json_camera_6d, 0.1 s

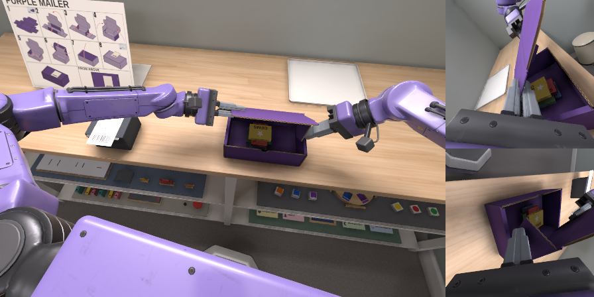R 243 -43 600, -66 26 70, -74 -38 -55, 0. L 48 -105 606, 98 10 19, -15 94 30, 8. Base. Head 16 59. Camera 1464, 0 -51 -86
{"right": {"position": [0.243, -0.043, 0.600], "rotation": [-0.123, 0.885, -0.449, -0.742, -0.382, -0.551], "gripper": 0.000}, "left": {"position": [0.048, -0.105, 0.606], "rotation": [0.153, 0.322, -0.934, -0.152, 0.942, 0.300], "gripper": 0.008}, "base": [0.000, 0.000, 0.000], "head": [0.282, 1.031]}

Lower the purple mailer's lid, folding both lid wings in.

{"right": {"position": [0.264, -0.048, 0.570], "rotation": [-0.126, 0.853, -0.507, -0.836, -0.366, -0.408], "gripper": 0.000}, "left": {"position": [0.047, -0.090, 0.613], "rotation": [0.134, 0.469, -0.873, -0.124, 0.882, 0.455], "gripper": 0.000}, "base": [0.000, 0.000, 0.000], "head": [0.283, 1.030]}
